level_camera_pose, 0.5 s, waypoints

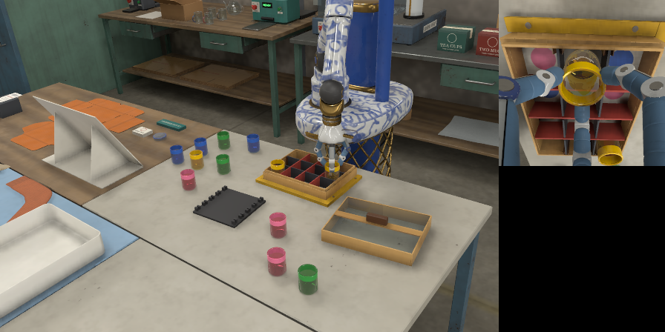R 209 800 1463, 0 100 0, -93 0 -37, 40, tips 0 -28 146, 25 15 146, -23 14 146. Base. Camera 887, -4 47 88, 100 8 0
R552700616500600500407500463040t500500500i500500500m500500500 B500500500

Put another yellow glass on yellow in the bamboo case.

R552704616500600500407500464026t500505498i493496498m506496498 B501501500
